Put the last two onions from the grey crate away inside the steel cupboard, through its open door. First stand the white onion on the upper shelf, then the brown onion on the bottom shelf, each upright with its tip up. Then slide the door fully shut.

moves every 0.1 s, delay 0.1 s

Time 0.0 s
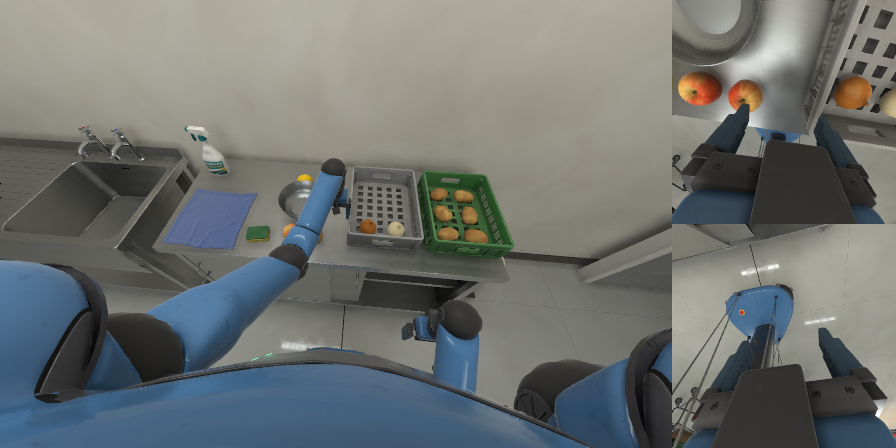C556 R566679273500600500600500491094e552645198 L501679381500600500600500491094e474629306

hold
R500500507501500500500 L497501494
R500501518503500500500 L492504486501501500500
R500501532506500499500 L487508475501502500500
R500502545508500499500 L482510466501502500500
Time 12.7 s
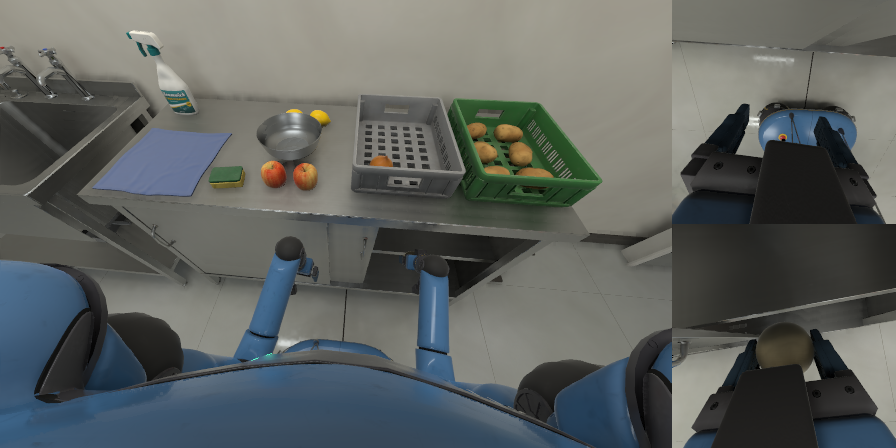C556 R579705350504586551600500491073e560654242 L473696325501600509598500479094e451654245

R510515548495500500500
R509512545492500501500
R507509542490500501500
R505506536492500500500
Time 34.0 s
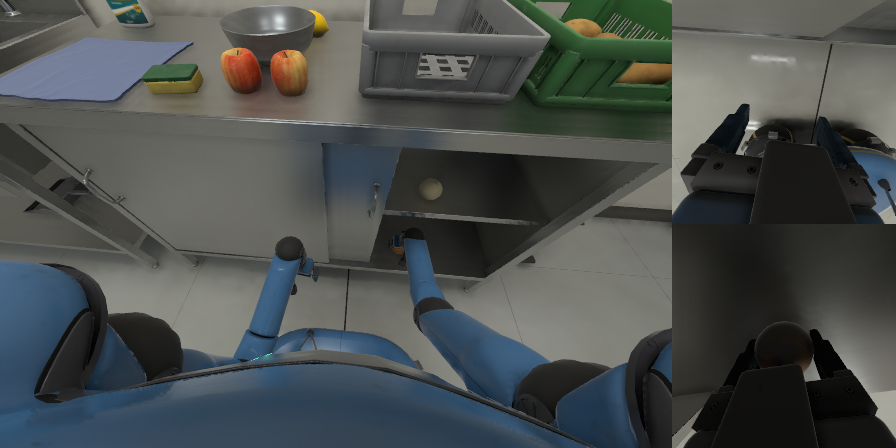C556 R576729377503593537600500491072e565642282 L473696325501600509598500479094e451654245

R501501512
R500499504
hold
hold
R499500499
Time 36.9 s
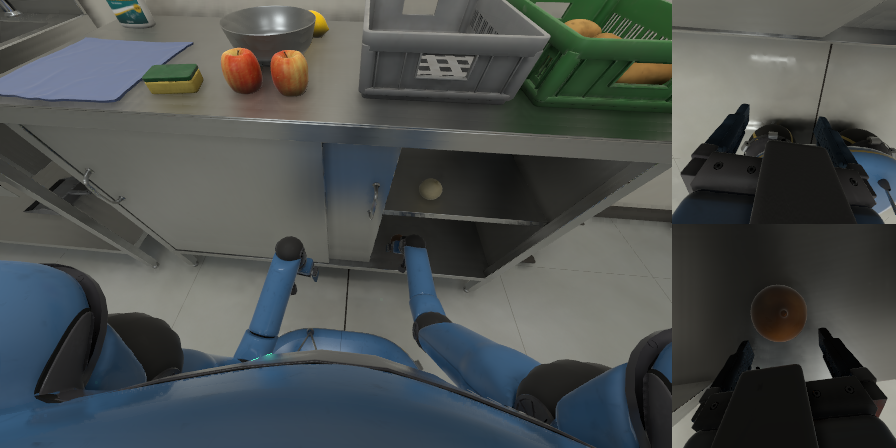C556 R573724362504590544600500490094e561652259 L473696325501600509598500479094e451654245

R481461467511502499460
R479456473511502499460
R477453478510503498500
R476452482511503498460
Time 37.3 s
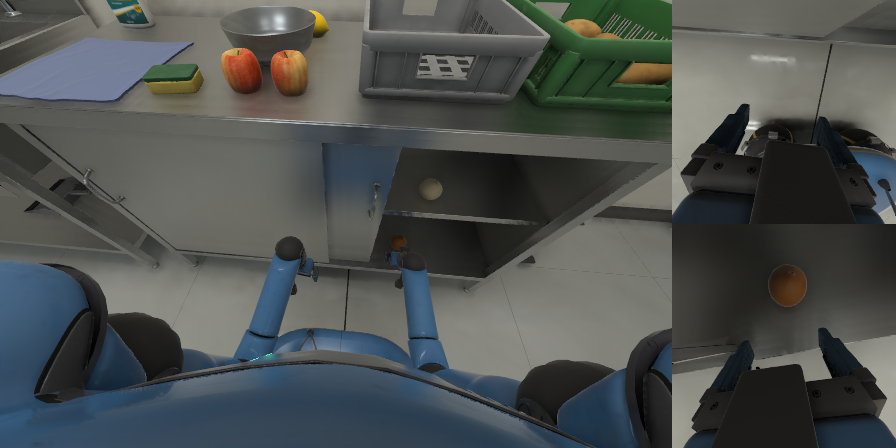C556 R566709351507583556599500487080e559654236 L473696325501600509598500479094e451654245

R475452485511503499467
R474451487511503499500
R474450490510504498500
R473449492510504498500
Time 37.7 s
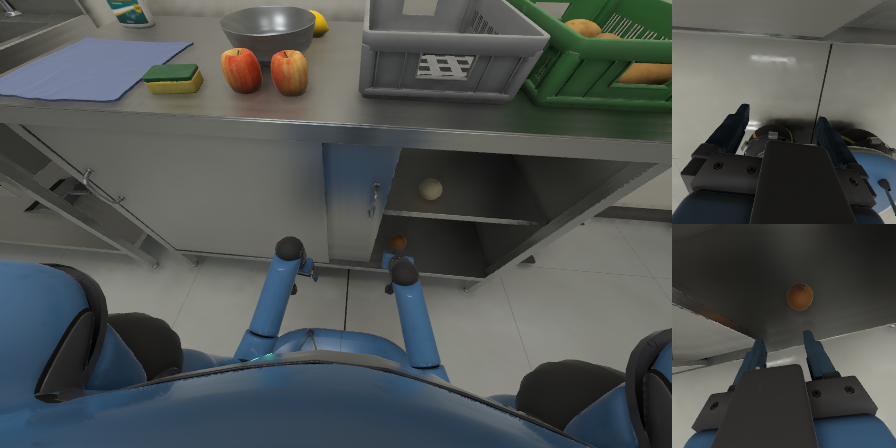C556 R555687344512573568598500482045e562653226 L473696325501600509598500479094e451654245

R472449494511504498500
R472449495511504498500
R473449496511504498500
R474448496510504498500
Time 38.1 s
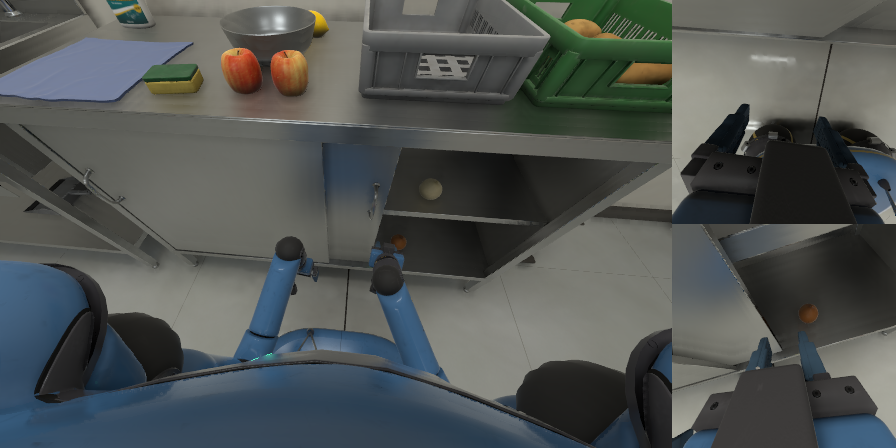C556 R541662341520559578597500475040e564653228 L473696325501600509598500479094e451654245

R476448497510504497500
R477447498511505497500
R480448498511505497500
R483450499510505497500
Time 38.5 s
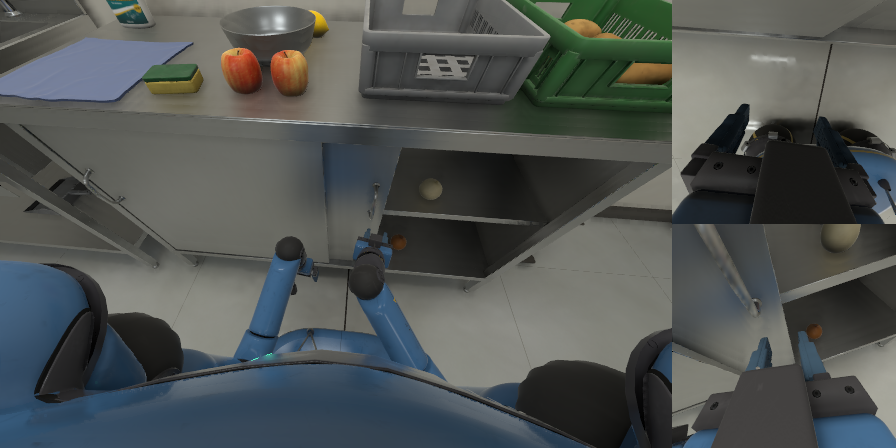C556 R532642340527547584595500469040e559654237 L473696325501600509598500479094e451654245

R487459500508504497500
R491471500505503498500
R496484500503502498500
R498493501
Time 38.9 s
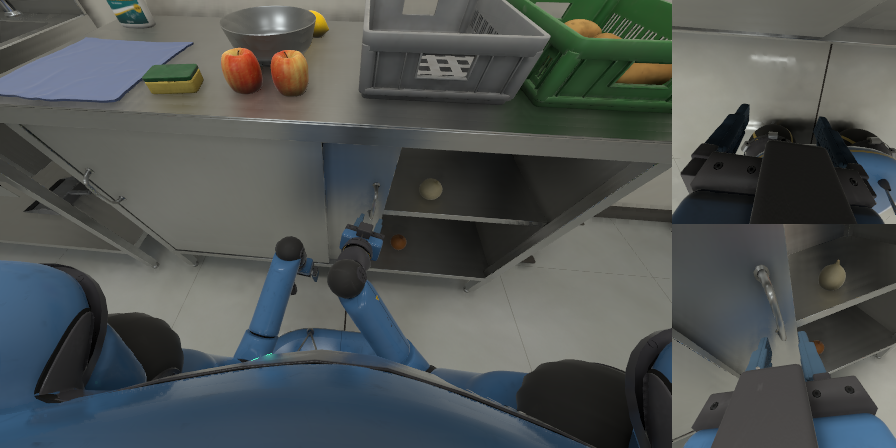C556 R527627339533537587593500464040e553654244 L473696325501600509598500479094e451654245

hold
R500500500
hold
hold
R502502506
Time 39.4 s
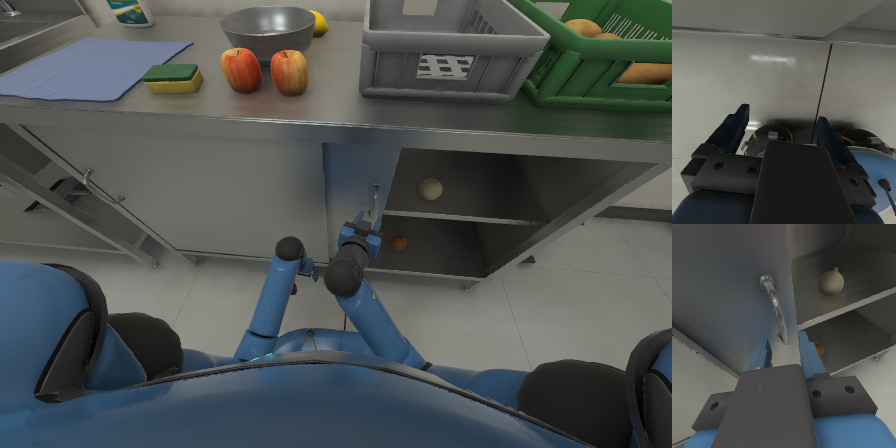C556 R527626339534536587593500464040e552654244 L473696325501600509598500479094e451654245

R505505513
R507507518
R508507519
R507507517
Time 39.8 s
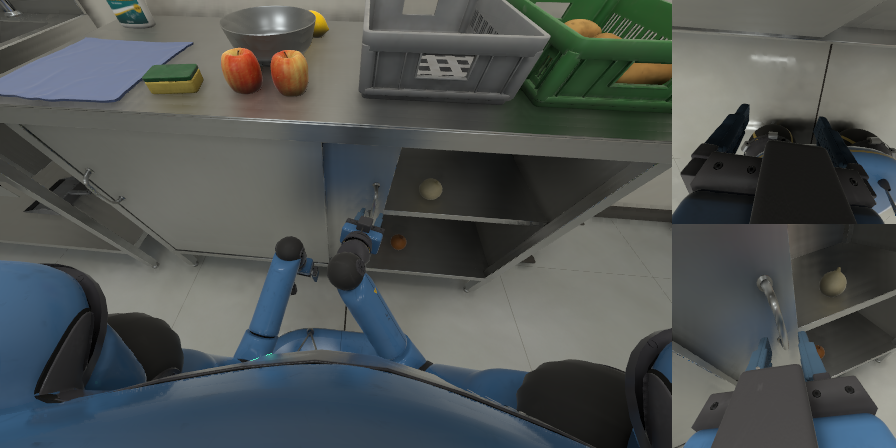C556 R529628346534536587593500464040e552654246 L473696325501600509598500479094e451654245

R505505514
R503503508
hold
hold
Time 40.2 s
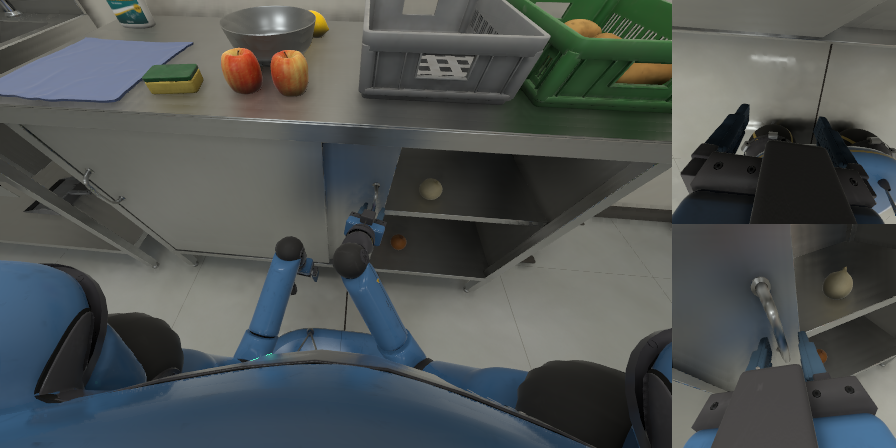C556 R531630350534536587593500464040e552653247 L473696325501600509598500479094e451654245

R499499499500500500460
hold
R500500500
hold
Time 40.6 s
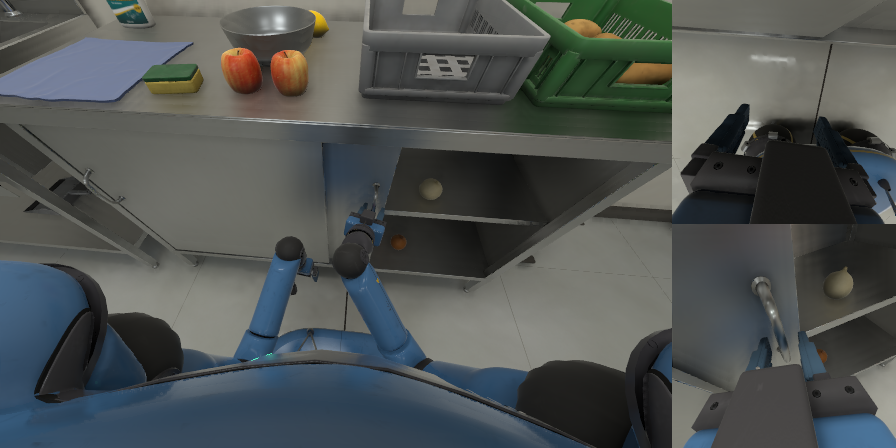C556 R531630350534536587593500464040e552653247 L473696325501600509598500479094e451654245

hold
hold
hold
hold
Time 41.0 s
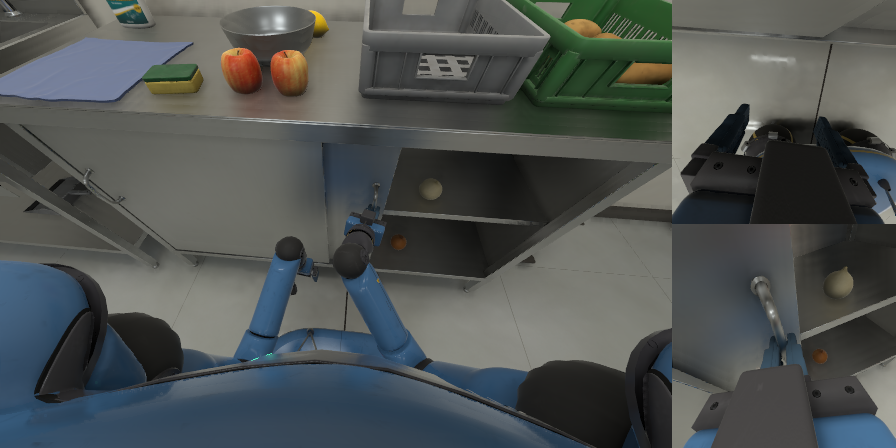C556 R531630350534536587593500464012e552653247 L473696325501600509598500479094e451654245

R501500500
R508500499
R517500498
R528500497
R538500496
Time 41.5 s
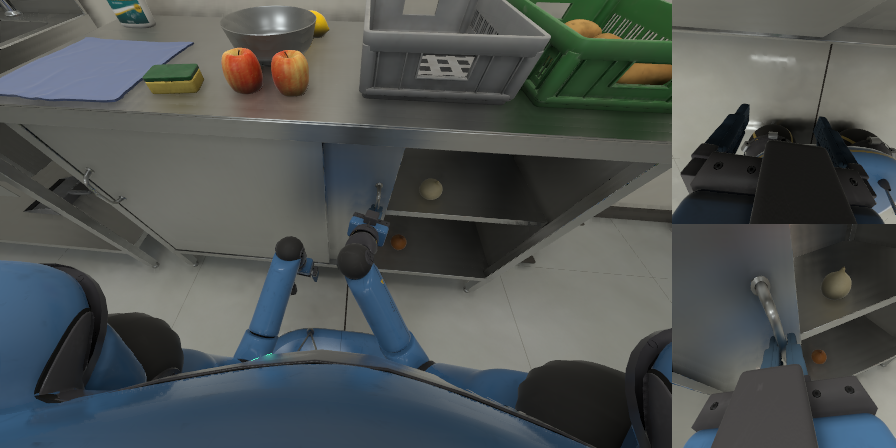C556 R538630350533536587593501465012e555654244 L473696325502600509598500479094e451654245

R548500495
R555500495
R557500494
R557500494
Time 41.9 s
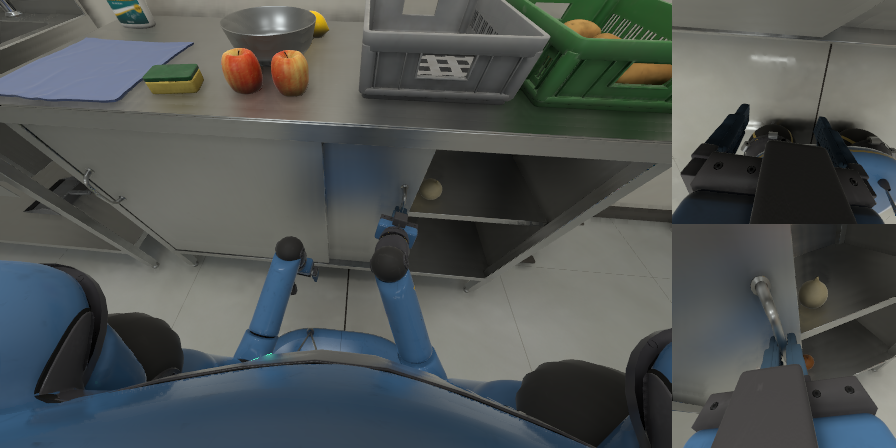C556 R557630348532536587594501465012e560654234 L473695325502600509598500479094e451654245

R557500494
R557500494
R557500495
R557500495
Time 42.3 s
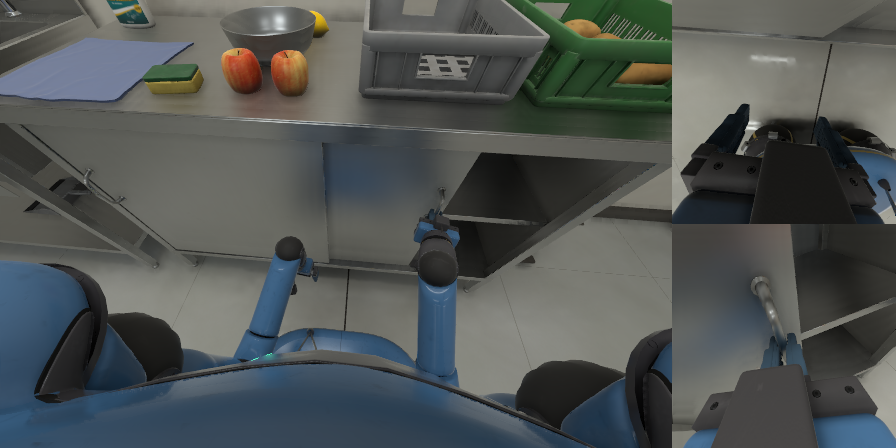C556 R581630346532536588594501465012e558654229 L473696325502600509598500479094e451654245

R556500495
R556500495
R557500495
R557500495
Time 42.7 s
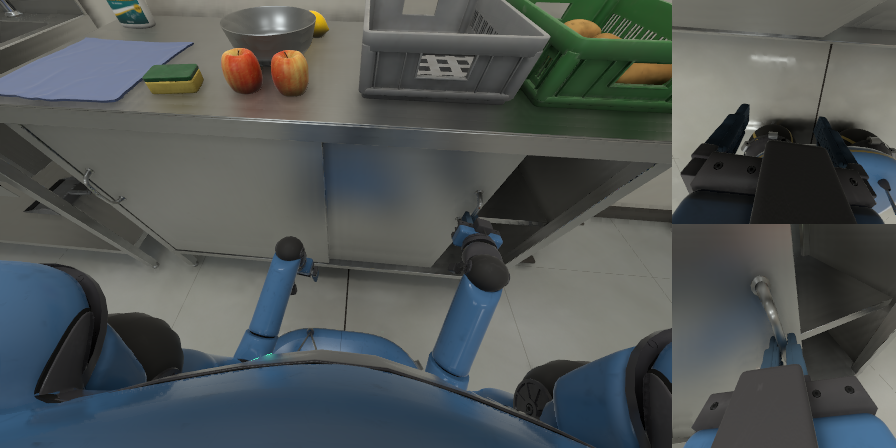C556 R608630343532536588594501465012e557654235 L473696325502600509598500479094e451654245

R556500495
R556500495
R556500495
R555500496
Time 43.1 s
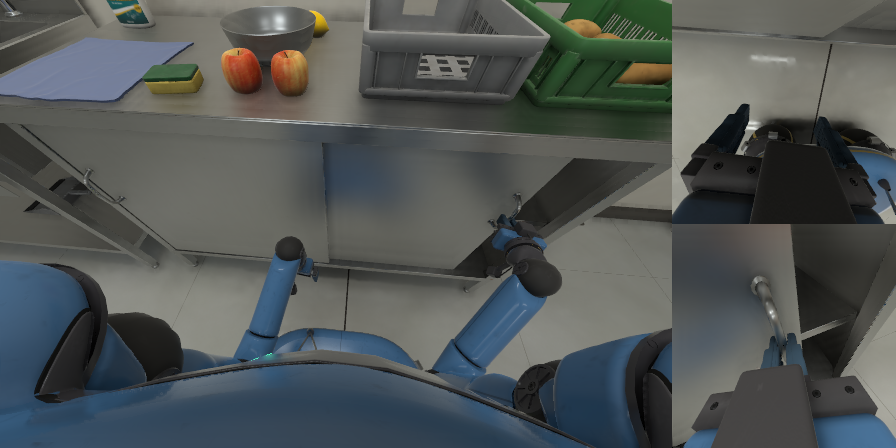C556 R630630341532536588594501465012e566654244 L473696325502600509598500479094e451654245

R549500496
R542500497
R531500497
R522500498
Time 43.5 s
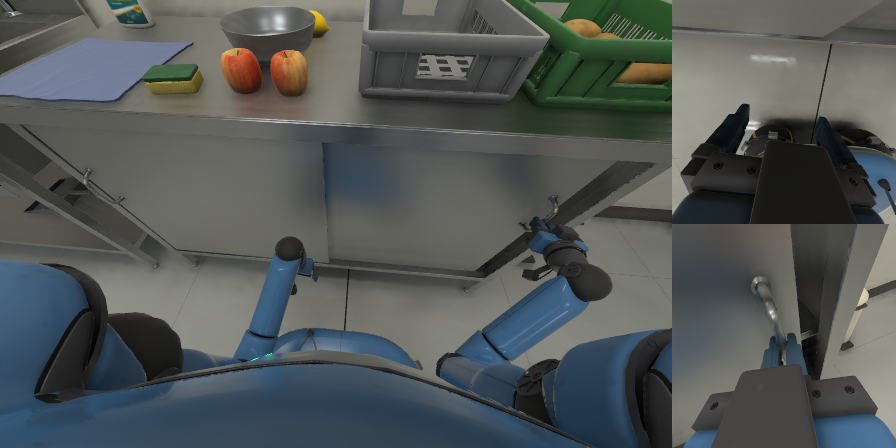C556 R650630340532536588594501465012e577652250 L473696325502600509598500479094e451654245

R513501499
R507501500
R504501501
R504501501
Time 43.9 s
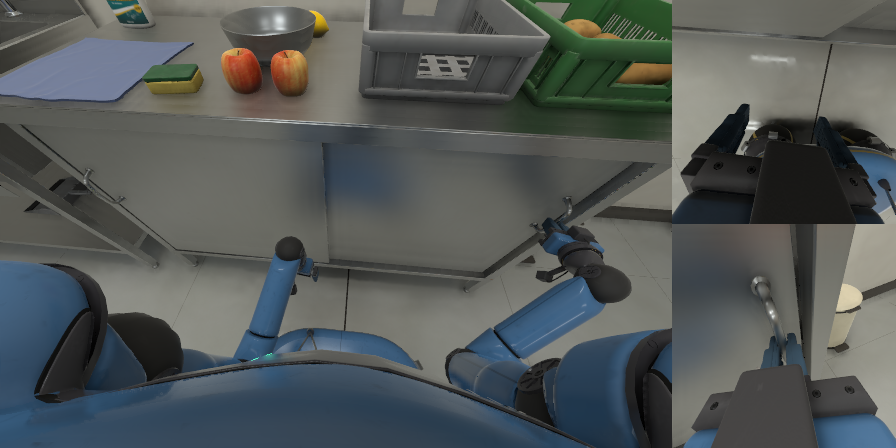C556 R655630339533536587594501465012e579651251 L473696325502600509598500479094e451654245

R505501500
R505501500
hold
hold
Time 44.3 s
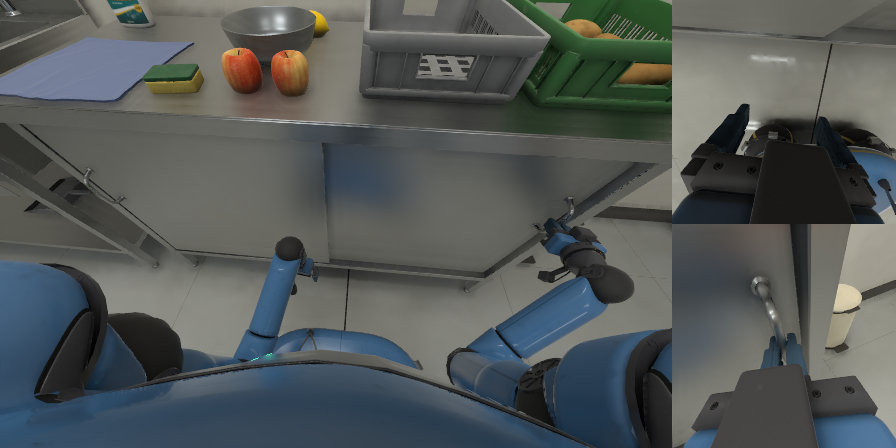C556 R656630339533536587594501465012e580651251 L473696325502600509598500479094e451654245

R501501500500500500500
hold
hold
hold
R501501500500500500519
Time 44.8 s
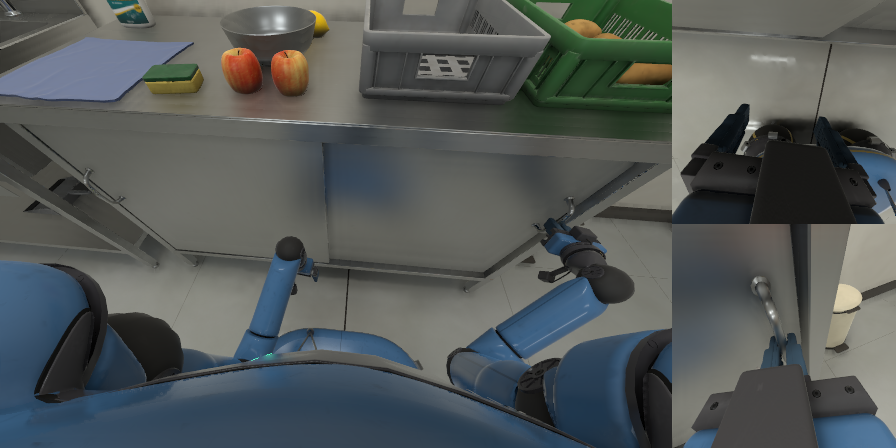C556 R656630339532536588594501465012e580651251 L473696325502600509598500479094e451654245

hold
hold
hold
hold
R500499500
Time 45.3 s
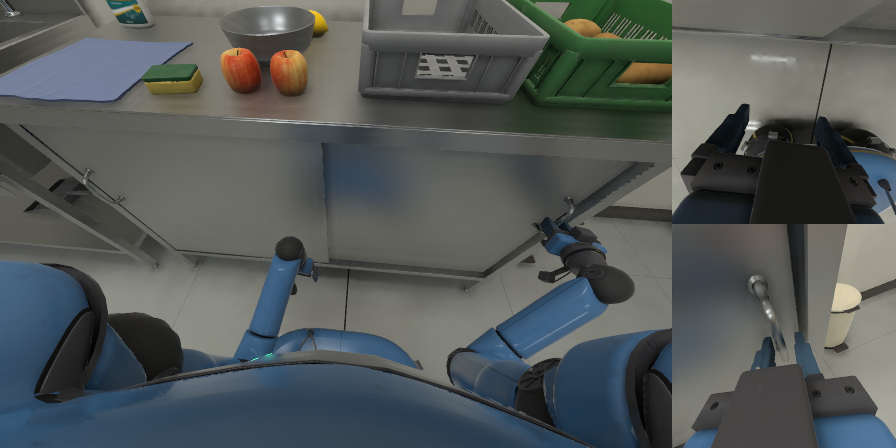C556 R656630339533536588594501465031e579651251 L473696325501600509598500479094e451654245

R499499499
R498497493500501499500
R496493485
R491488474
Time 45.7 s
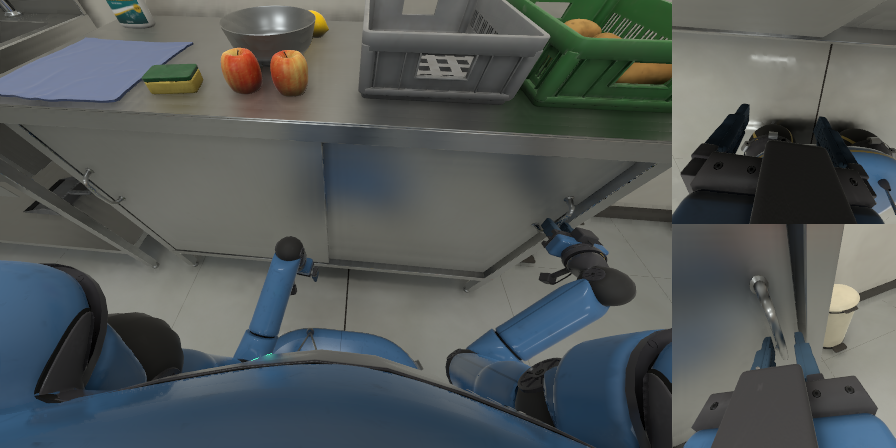C556 R655628334534536587593500464031e578651249 L473696325501600509598500479094e451654245

R487486466
R487487469
R490490477
R495495488
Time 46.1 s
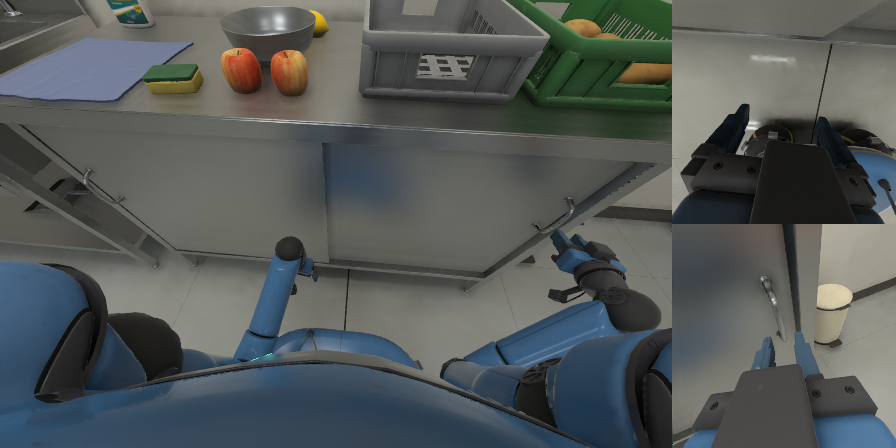C556 R650623323534535587593500464031e574653245 L473696325501600509598500479094e451654245

R498498496
hold
hold
hold
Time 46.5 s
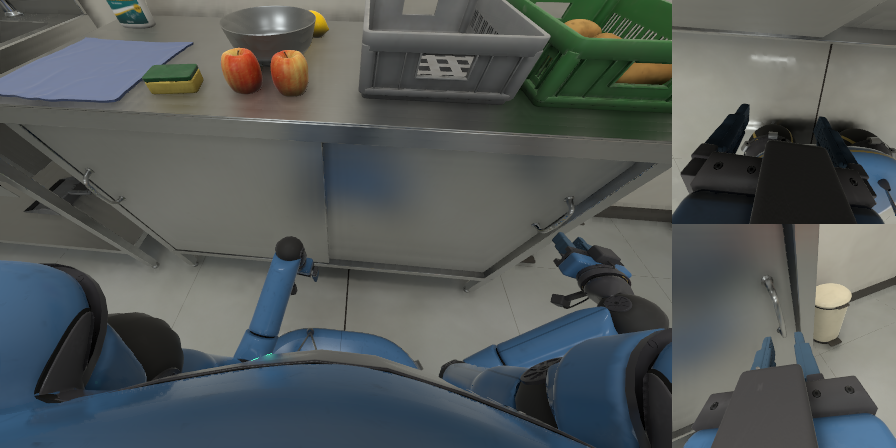C556 R650623322534536587593500464031e574653244 L473696325501600509598500479094e451654245

hold
hold
hold
hold
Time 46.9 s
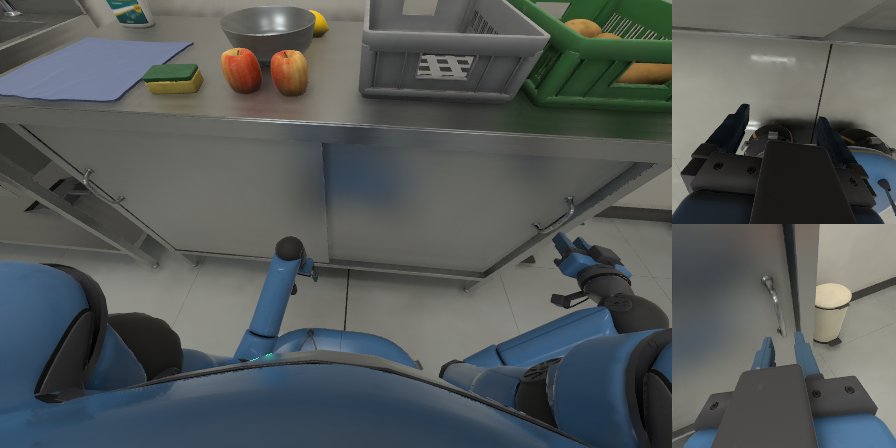C556 R650623322534536587593500464031e574653244 L473696325501600509598500479094e451654245

hold
hold
hold
hold
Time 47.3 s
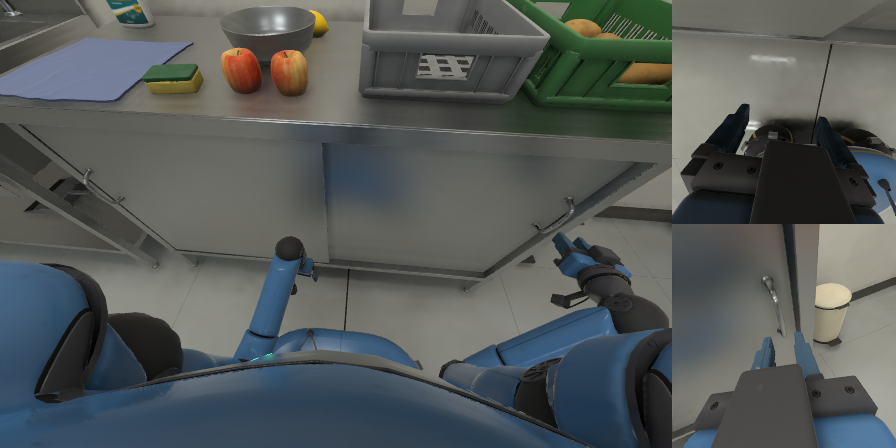C556 R650623322534536587593500464031e574653244 L473696325501600509598500479094e451654245

done
